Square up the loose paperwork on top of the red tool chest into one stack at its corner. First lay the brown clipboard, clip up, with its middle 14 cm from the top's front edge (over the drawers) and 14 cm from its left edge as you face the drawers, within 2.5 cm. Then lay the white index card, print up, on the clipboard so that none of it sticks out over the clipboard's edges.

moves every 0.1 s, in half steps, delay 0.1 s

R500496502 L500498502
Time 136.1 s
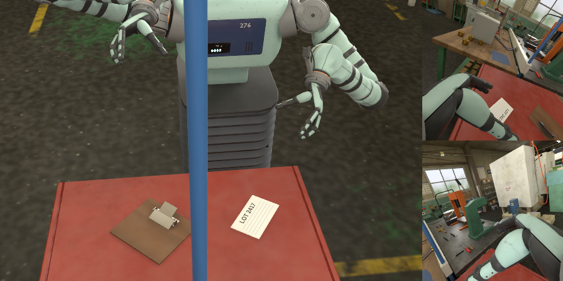C539 R463626475539546420414489451081t513490603i518589604m503590605e396613543 L548678488417543463451477584081t513510603i518411604m503411605e620702554

L498500500
L485508493506502501500
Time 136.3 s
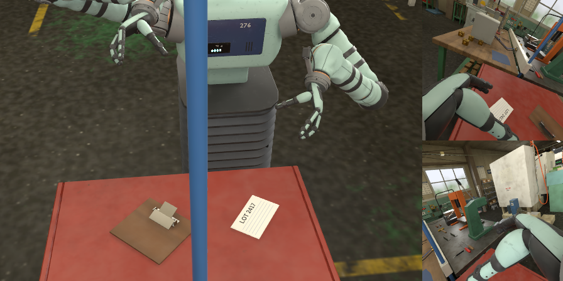C539 R463626475539546420414489451081t513490603i518589604m503590605e396613543 L548678488418543463451477584081t513510603i518411604m503411605e620702554

L464524481518506500500
R500498502 L441542469528512497500
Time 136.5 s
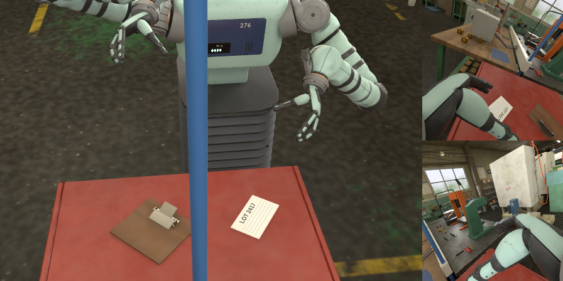C539 R463626475539546420413489451081t513490603i518589604m503590605e396613543 L545680487417544466452474584081t513510603i518411604m503411605e619702553

L419560463537516491500e456474428
L403576463544516482500e446458413
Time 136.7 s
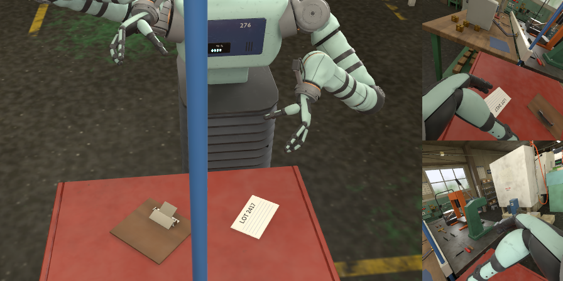C539 R463626475539546420413489451081t513490603i518589604m503590605e396613543 L538686483416549477456464582081t513510603i518411604m503411605e615701547

L394588470545514472500e430446405
L400594477544512462500e418432404
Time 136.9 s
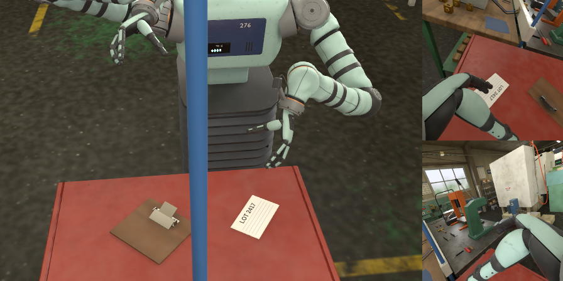C539 R463626475539546420413489451081t513490603i518589604m503590605e396613543 L526696479420559491458454578081t513510603i518411604m503411605e609697538

L422594479541506449500e410418409
L454584474532500439500e405406421
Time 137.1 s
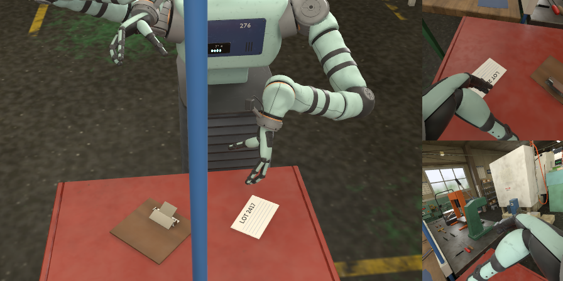C539 R463626475539546420413489451081t513490603i518589604m503590605e396613543 L516707477430571505453448571081t513510603i518411604m503411605e601690527

L489564463518492435500e403400437
L519534449506484434500e408400453
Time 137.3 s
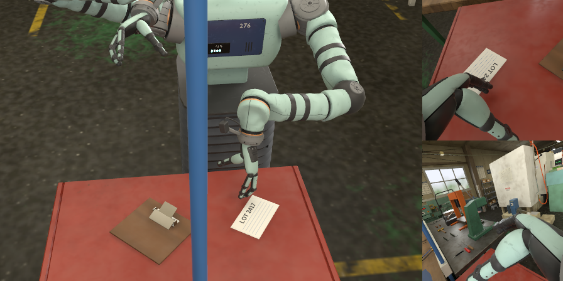C539 R462626475539546420413489451081t513490603i518589604m503590605e396613543 L512717473449585513440454566081t513510603i518411604m503411605e590680518

L540502439495478439500e413406468
L550476434487476449500e423420483
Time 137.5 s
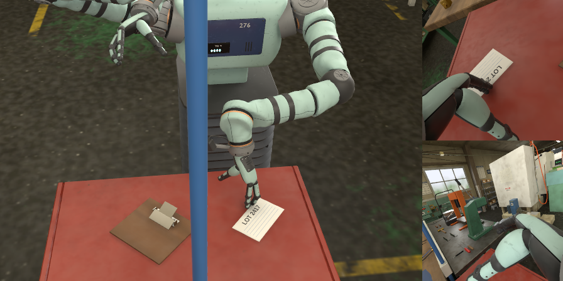C539 R462626475539546420413489451081t513490603i518589604m503590605e396613543 L516720467470595512426469560081t513510603i518411604m504412605e580668513

L548456438482478458500e436432492
L538452453483482470500e452450498
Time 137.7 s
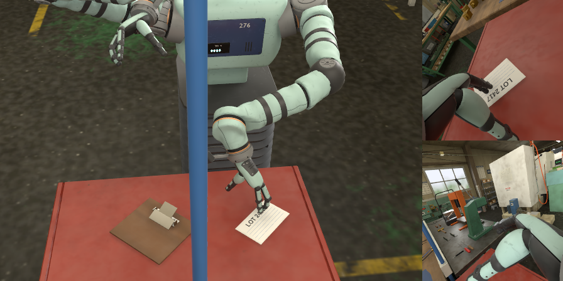C539 R462626475539546420413489451081t513490603i518589604m503590605e396613543 L522717459487599504417487554081t513510603i518411604m503411605e572659511

L525462472488488481500e468470501
L513478487493494491500
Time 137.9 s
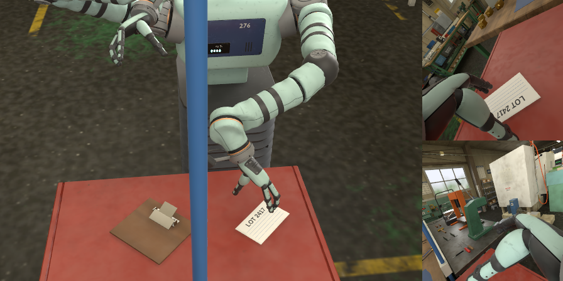C539 R462626475539546420413489451081t513490603i518589604m503590605e396613543 L526713454497600498413498549081t513510603i518411604m503411605e567653510

hold
hold
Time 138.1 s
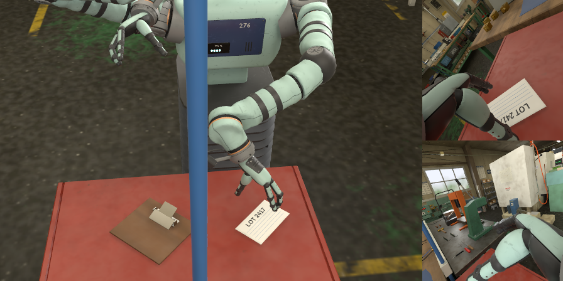C539 R462626475539546420413489451081t513490603i518589604m503590605e396613543 L527711453499600497412501548081t513510603i518411604m503411605e565651511

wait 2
L502496504
L503494506
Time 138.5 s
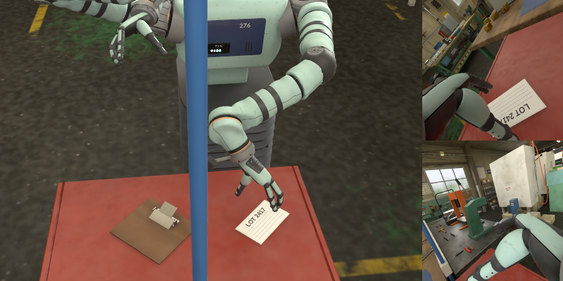C539 R462626475539546420413489451081t513490603i518589604m503590605e396613543 L527711453499600496412501548081t513510603i518411604m503411605e565651511

L503494506
hold
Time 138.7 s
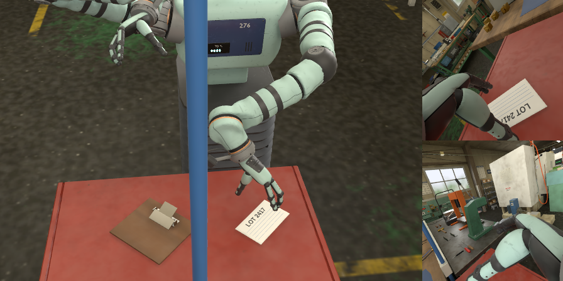C539 R462626475539546420413489451081t513490603i518589604m503590605e396613543 L527711453499600496412501548081t513510603i518411604m503411605e565651510

hold
L508498497500508500500
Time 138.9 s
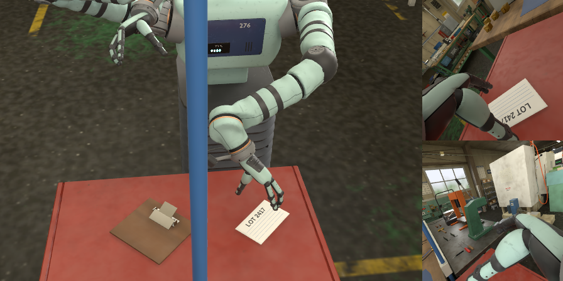C539 R462626475539546420413489451081t513490603i518589604m503590605e396613543 L527711454499600496412501548081t513510603i518411604m503411605e566651510

L517502491500518500500
L521518490500524500500
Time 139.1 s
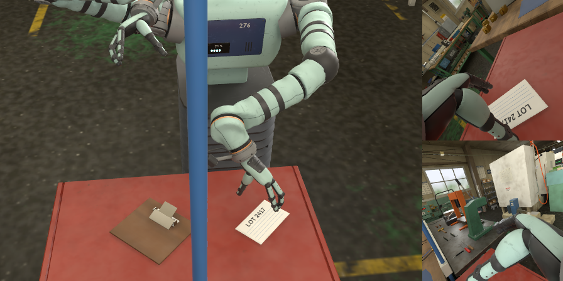C539 R462626475539546420413489451081t513490603i518589604m503590605e396613543 L528711453499600497415501552081t513510603i518411604m503411605e566651510

L521536488500524500500
L515546491500514500500
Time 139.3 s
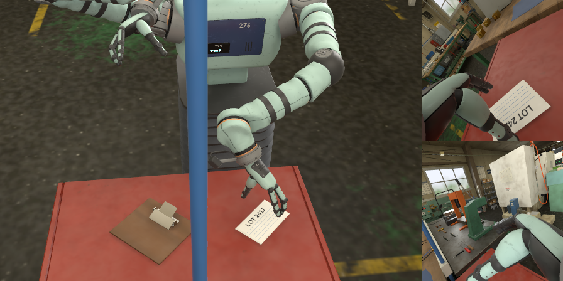C539 R462626475539546420413489451081t513490603i518589604m503590605e396613543 L530714451499600497420501560081t513510603i518411604m503411605e570653510

L504548498
L500538502
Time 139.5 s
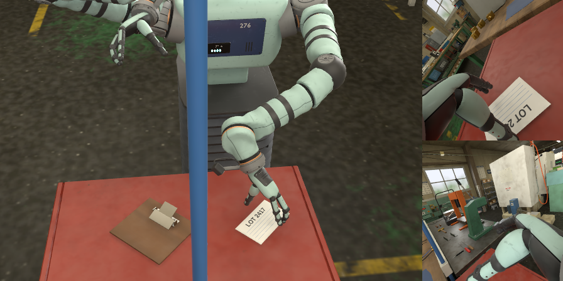C539 R463626475539546420413489451081t513490603i518589604m503590605e396613543 L531720450499600497422501563081t513510603i518411604m503411605e572656510

L502526502
L502512502
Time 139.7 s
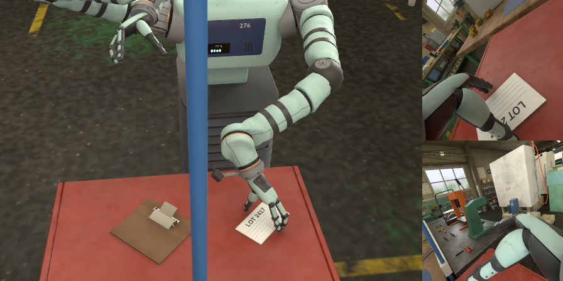C539 R462626475539546420413489451081t513490603i518589604m503590605e396613543 L531724450499600497422501563081t513510603i518411604m503411605e570659511

hold
L502500502500500502500
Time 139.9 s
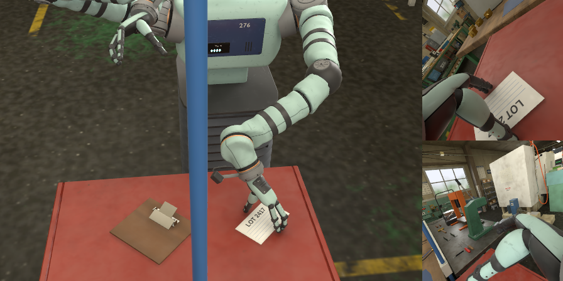C539 R462626475539546420413489451081t513490603i518589604m503590605e396613543 L531725450500600497422502563081t513510603i518411604m503410605e570660511

hold
Lt500498501i500502501m500504501
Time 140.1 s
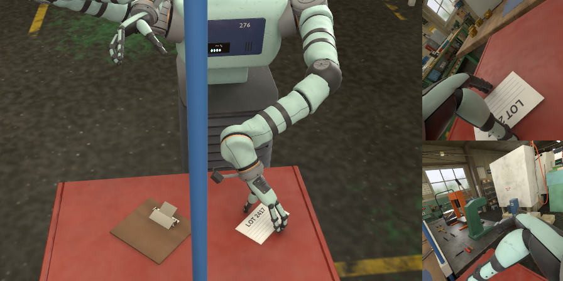C539 R462626475539546420413489451081t513490603i518589604m503590605e396613543 L531725450499600497422502563081t513510603i518411604m503410605e570660511

Lt500492501i500508501m500509500
L502498502t500489501i500511501m500513500
Lt500488500i500512500m500513500
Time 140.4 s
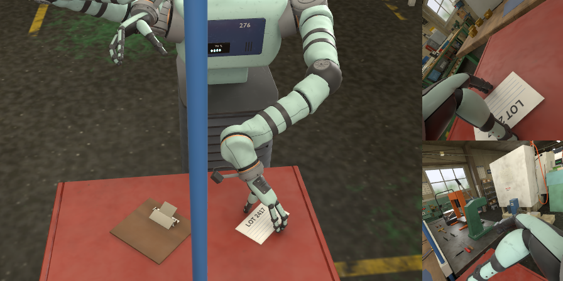C539 R462626475539546420413489451081t513490603i518589604m503590605e396613543 L531725450500600496422502563081t513508604i518414605m503411605e570660511

Lt500487500i500511500m500513501
Lt500497501i500501500m500501501
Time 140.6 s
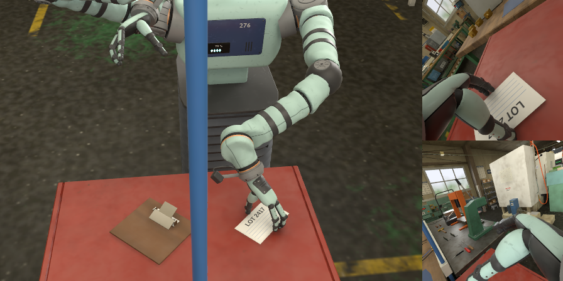C539 R462626475539546420413489451081t513490603i518589604m503590605e396613543 L531725450499600497422502563070t513503604i518421605m503420605e570660511

Lt500491500i500505500m500504500
Lt500490500i500505500m500503500
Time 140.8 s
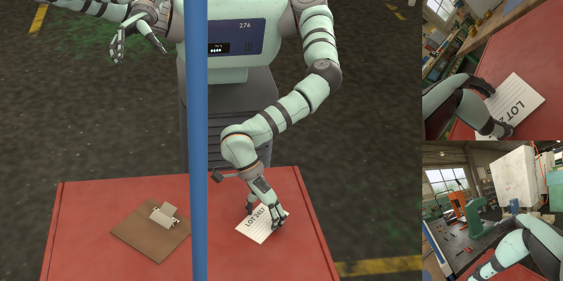C539 R462626475539546420413489451081t513490603i518589604m503590605e396613543 L531725450499600497423502563061t513498604i518425605m503423605e570660511

L504502502t500489500i500506500m500504500
Lt500490500i500507500m500504500
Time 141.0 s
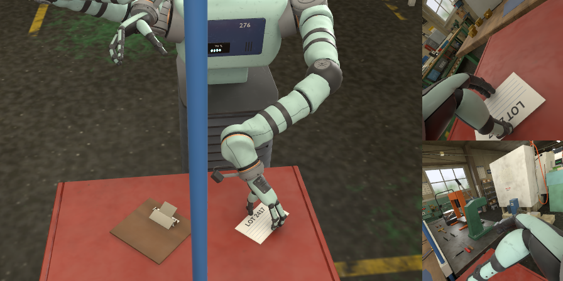C539 R462626475539546420413489451081t513490603i518589604m503590605e396613543 L531725450499600497422501563058t513495604i518425605m503424605e570660511

Lt500489500m500505500
hold
Lt501487500i500509500
Lt501485500m500506500
hold
L502498502
L502482502
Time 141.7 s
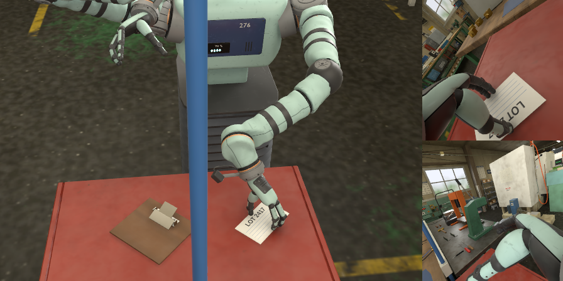C539 R462626475539546420413489451081t513490603i518589604m503590605e396613543 L531725450499600497422501563058t513495605i518426605m503424605e570660511

L502460502
L506438497500506500500
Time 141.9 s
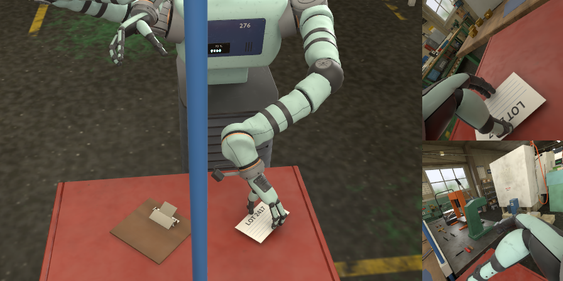C539 R462626475539546420413489451081t513490603i518589604m503590605e396613543 L531722450499600497422501563058t513495605i518426605m503424605e571659511

L513424485500514500500
L521422470500526500500
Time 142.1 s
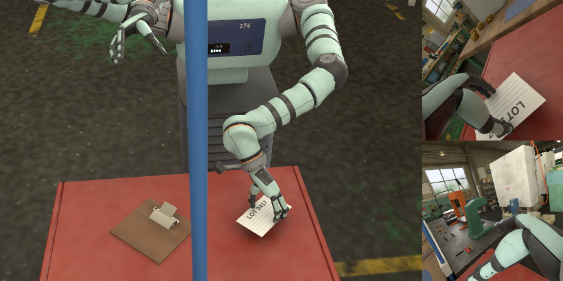C539 R462626475539546420413489451081t513490603i518589604m503590605e396613543 L532715449499600497425501566058t513495605i518426605m503424605e573656510

L530424455500536500500
L535424445500542502500
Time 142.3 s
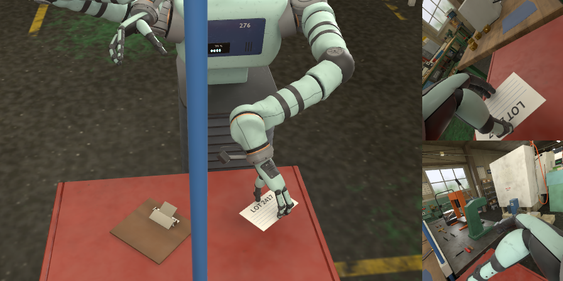C539 R462626475539546420413489451081t513490603i518589604m503590605e396613543 L534707444499600497433501574058t513495605i518426605m503424605e576652510

L537426443500544502500
L537426441498544500500
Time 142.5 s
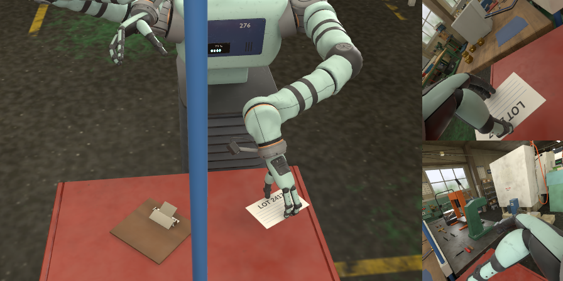C539 R462626475539546420414489451081t513490603i518589604m503590605e396613543 L538699438498600498446500584058t513495605i518426605m503424605e580649511

L537426443498544500500
L535430447498542502500
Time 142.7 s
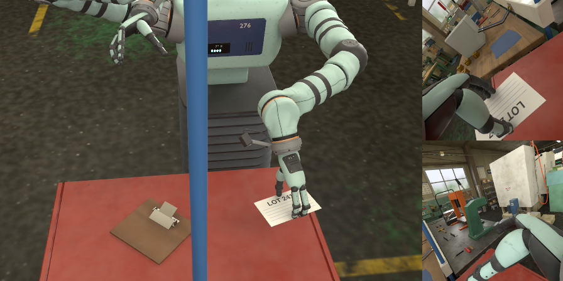C539 R463626475539546420413489451081t513490603i518589604m503590605e396613543 L542691431498600498461501592058t513495605i518426605m503424605e583647511

L533434451498538502500
L526448462498530500500
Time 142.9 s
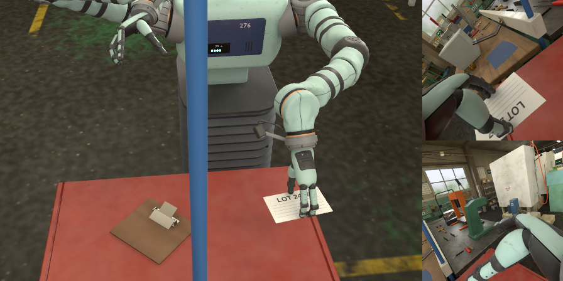C539 R462626475539546420413489451081t513490603i518589604m503590605e396613543 L546683425497600499476501597058t513495605i518426605m503425605e583645511

L518466476498522500500
L509482489
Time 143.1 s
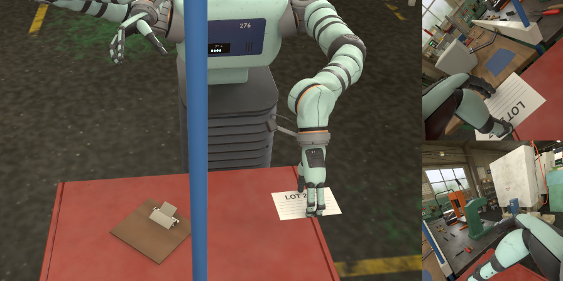C539 R462626475539546420413489451081t513490603i518589604m503590605e396613543 L548678421497600499486501599058t513495605i518426605m503425605e581643511

hold
hold
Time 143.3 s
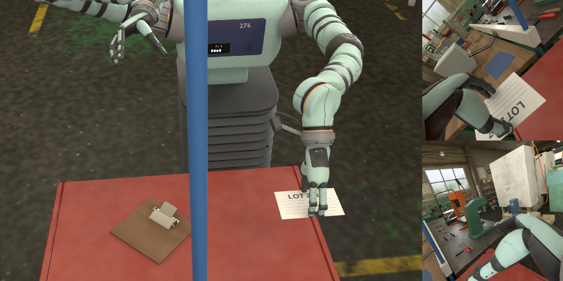C539 R462626475539546420413489451081t513490603i518589604m503590605e396613543 L549677420497600499489501599058t513495605i518426605m503425605e580642511

hold
R504500500
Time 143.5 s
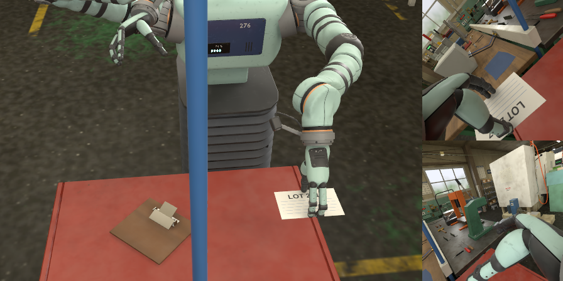C539 R462626475539546420413489451081t513490603i518589604m503590605e396613543 L549677420497600498489501599058t513495605i518426605m503425605e580643511

R505510488506504497500
R505530468519512494500
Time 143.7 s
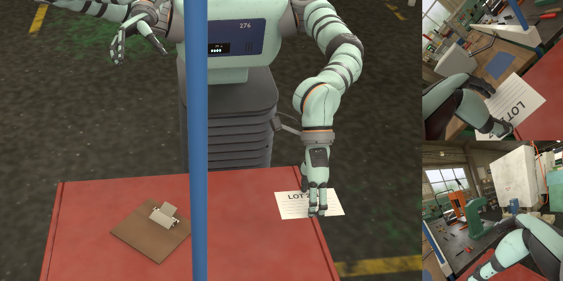C539 R463627475539546420413489451081t513490603i518589604m503590605e396613543 L549677420497600498489501599058t513495605i518426605m503425605e580643511

R509556449531522491500
R514582435539530489500 L504498502
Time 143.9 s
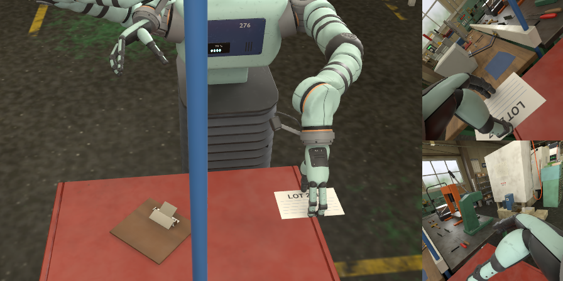C539 R463632470536552423410497456081t513490603i518589604m503590605e398613540 L548677420497600498489501599058t513495605i518426605m503425605e580643511

R518608429545540490500e578496411
R520630436549550492500e597506402
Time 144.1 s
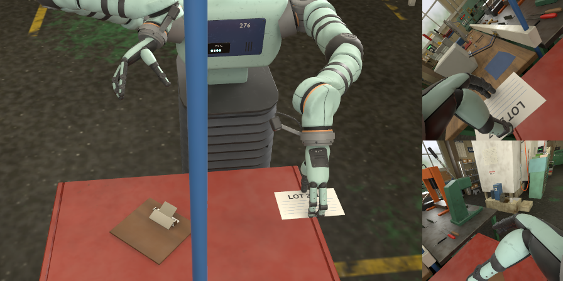C539 R464643462528563428405507469081t513490603i518589604m503590605e405612531 L549677420497600498489501599058t513495605i518426605m503425605e580643511

R521644450549558496500e609524401
R523652466544562502500e617544406 L501496506
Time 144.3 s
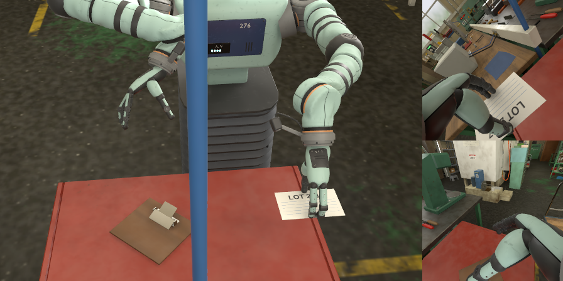C539 R466659455516576437401513491081t513490603i518589604m503590605e415612521 L549677419497600498489501599058t513495605i518426605m503425605e580643511

R528650484535562507500e622560417
R530638501527558512500e620568435
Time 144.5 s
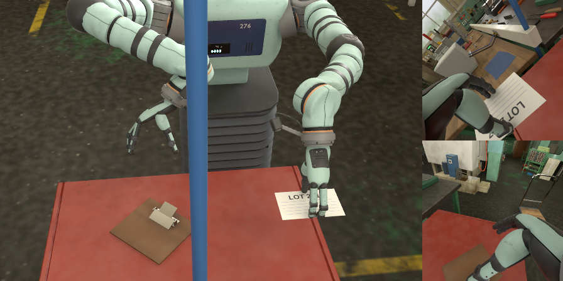C539 R468677452501585448402511517081t513490603i518589604m503590605e428617511 L549677419497600498489501599058t513495605i518426605m503425605e580643511

R531620515519552514500e613574450
R532598523513542513500e597572467
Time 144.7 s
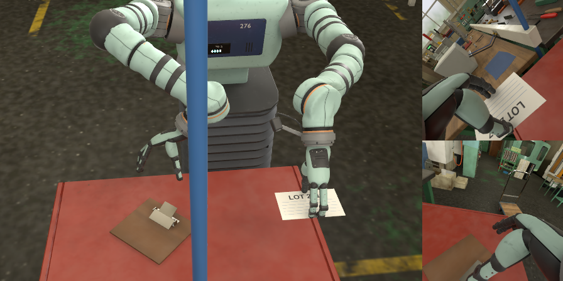C539 R471692452485590458408503538081t513490603i518589604m503590605e441624503 L549677419497600498489501599058t513495605i518426605m503425605e580643511

R530576523507532511500e582562479
R524552520503524508500
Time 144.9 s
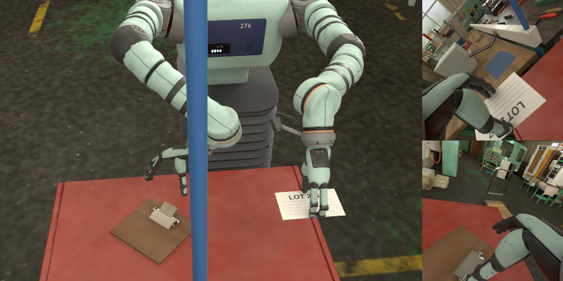C539 R474702455475590465415496552081t513490603i518589604m503590605e452631499 L549677419497600498489501599058t513495605i518426605m503425605e580642511

R515528513502514504500
R505508509
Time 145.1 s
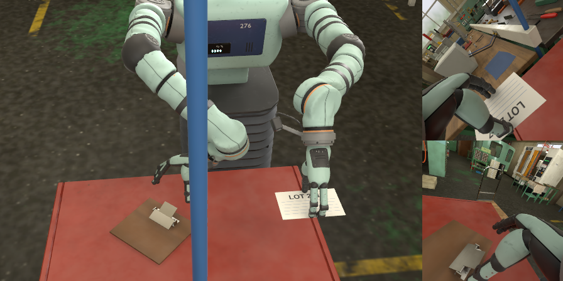C539 R476708457469590468419493559081t513490603i518589604m503590605e459636498 L549677420497600498489501599058t513495605i518426605m503425605e580642511

R500498504
hold
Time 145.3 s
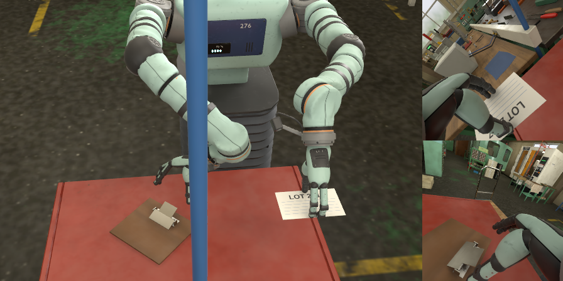C539 R477708457469590469420493560081t513490603i518589604m503590605e460638498 L549677420497600498489501599058t513495605i518426605m503425605e580642511

hold
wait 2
R500496504
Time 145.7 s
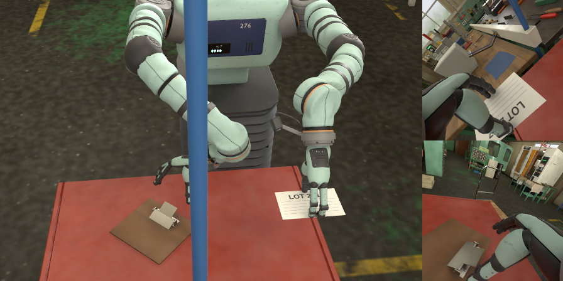C539 R477708457469590469420493559081t513490603i518589604m503590605e460638498 L549677420497600498489501599058t513495605i518426605m503425605e580642511

R497494506
hold
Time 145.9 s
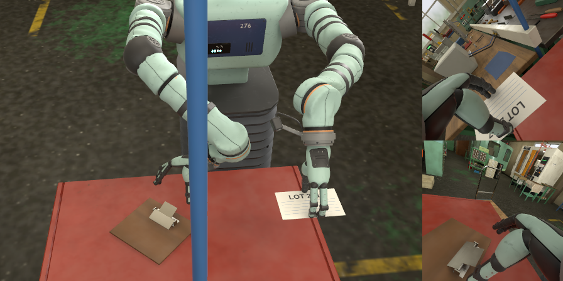C539 R476708457469590469420493559081t513490603i518589604m503590605e460638498 L549677420497600498489501599058t513495605i518426605m503425605e580642511

hold
hold
R496510498
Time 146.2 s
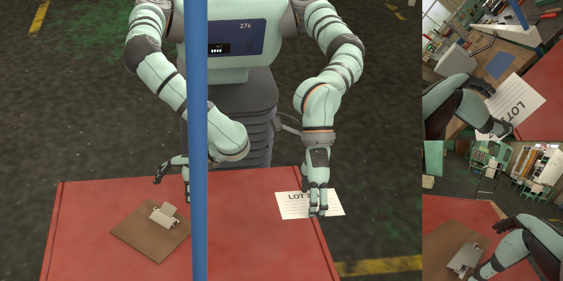C539 R476708458469590469420493559081t513490603i518589604m503590605e459637498 L549677420497600498489501599058t513495605i518426605m503425605e580642511

R493524493
R487538489
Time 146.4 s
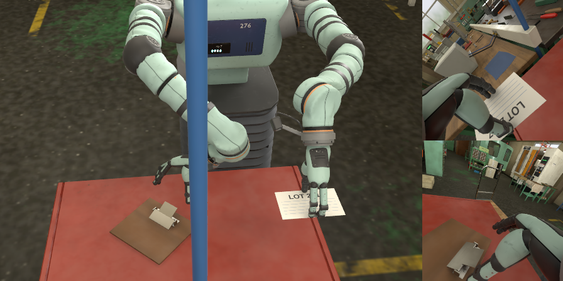C539 R476709457469590469420493559081t513490603i518589604m503590605e459638498 L549677420497600498489501599058t513495605i518426605m503425605e580642511

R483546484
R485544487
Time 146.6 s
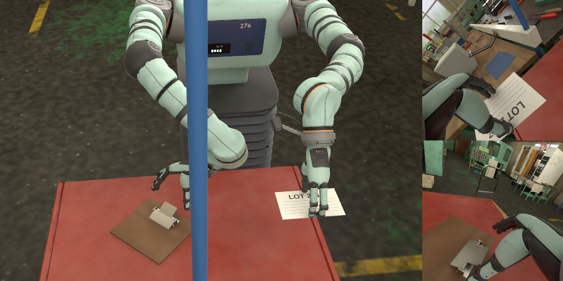C539 R475714456469590469420493559081t513490603i518589604m503590605e460642498 L549677420497600498489501599058t513495605i518426605m503425605e580642511

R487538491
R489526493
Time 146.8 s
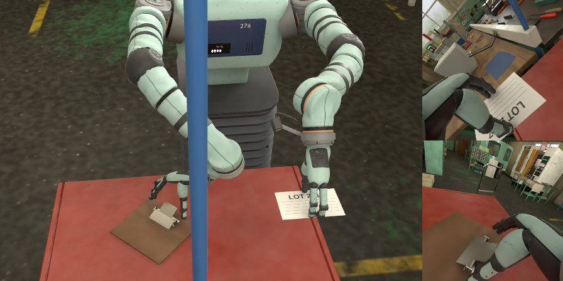C539 R473719454469590469420493560081t513490603i518589604m503590605e460646497 L549677419497600498489501599058t513495605i518426605m503425605e580642511

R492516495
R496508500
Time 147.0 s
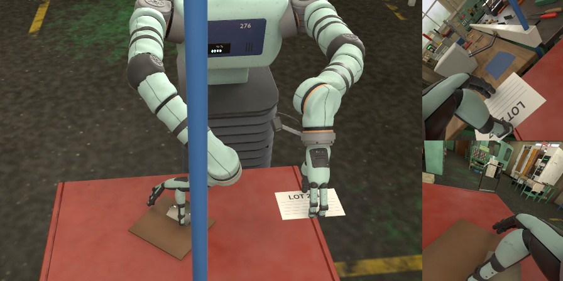C539 R472723452469590469420493560081t513490603i518589604m503590605e460649497 L549677420497600498489501599058t513495605i518426605m503425605e580642511

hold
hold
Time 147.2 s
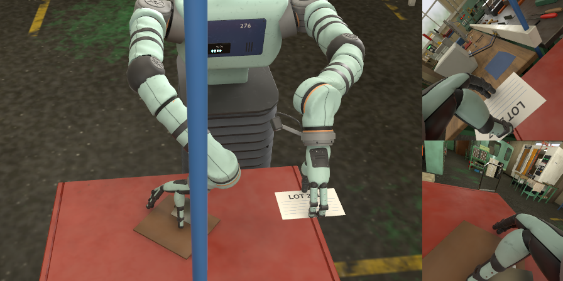C539 R471724452469590469420493559081t513489603i518589604m503590605e460650497 L549677420497600498489501599058t513495605i518426605m503425605e580642511

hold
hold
